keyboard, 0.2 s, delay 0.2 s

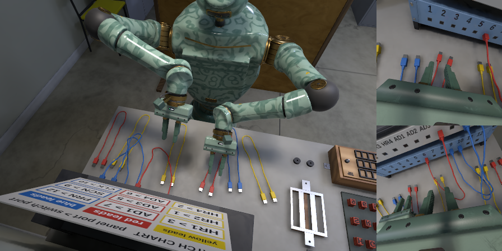R -73 624 386, -18 83 -53, -94 1 33, 27. L 85 750 317, -18 64 -75, -97 0 23, 27. Base. Camera 805, -1 82 57, 100 2 0

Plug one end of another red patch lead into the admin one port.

L> a1 f3 s5 e1
